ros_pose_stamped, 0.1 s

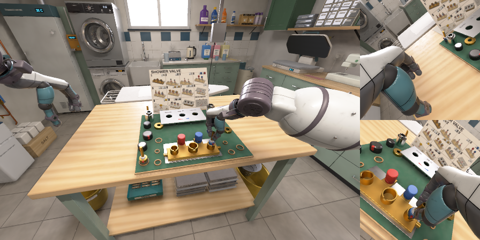R 659 -233 109, 2 2 -100, 98 21 2, 0, tips 21 44 153, 24 70 155, 9 55 79. L 722 318 236, 1 -1 -100, -98 18 -1, 75, tips 21 -11 154, 30 -105 155, 6 -106 154. Base. Head -10 33. Camera 239 -15 480, 83 -14 -55, -17 -99 0
right_pose: {position: {x: 0.6591, y: -0.2333, z: 0.1095}, orientation: {x: 0.627, y: 0.779, z: 0.014, w: 0.000}}
right_gripper: {position: 0.0000}
right_thumb: {thumb_x: 0.0210, thumb_y: 0.0436, thumb_z: 0.1525}
right_index: {index_x: 0.0244, index_y: 0.0697, index_z: 0.1546}
right_middle: {middle_x: 0.0088, middle_y: 0.0553, middle_z: 0.0788}
left_pose: {position: {x: 0.7218, y: 0.3180, z: 0.2358}, orientation: {x: -0.642, y: 0.767, z: -0.004, w: 0.000}}
left_gripper: {position: 0.0745}
left_thumb: {thumb_x: 0.0214, thumb_y: -0.0107, thumb_z: 0.1536}
left_index: {index_x: 0.0298, index_y: -0.1055, index_z: 0.1549}
left_middle: {middle_x: 0.0059, middle_y: -0.1057, middle_z: 0.1545}
base: {forward: 0.0000, left: 0.0000, turn_left: 0.000}
head: {pan: -0.173, tilt: 0.577}

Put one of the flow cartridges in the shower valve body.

right_pose: {position: {x: 0.6581, y: -0.2331, z: 0.0995}, orientation: {x: 0.627, y: 0.779, z: 0.014, w: 0.000}}
right_thumb: {thumb_x: 0.0236, thumb_y: 0.0577, thumb_z: 0.1484}
right_index: {index_x: 0.0271, index_y: 0.0557, index_z: 0.1492}
right_middle: {middle_x: 0.0088, middle_y: 0.0553, middle_z: 0.0786}
left_pose: {position: {x: 0.7215, y: 0.3181, z: 0.2360}, orientation: {x: -0.642, y: 0.767, z: -0.004, w: 0.001}}
left_gripper: {position: 0.0751}
left_thumb: {thumb_x: 0.0216, thumb_y: -0.0103, thumb_z: 0.1536}
left_index: {index_x: 0.0297, index_y: -0.1057, index_z: 0.1549}
left_middle: {middle_x: 0.0060, middle_y: -0.1060, middle_z: 0.1545}
base: {forward: 0.0001, left: -0.0001, turn_left: 0.000}
head: {pan: -0.173, tilt: 0.579}
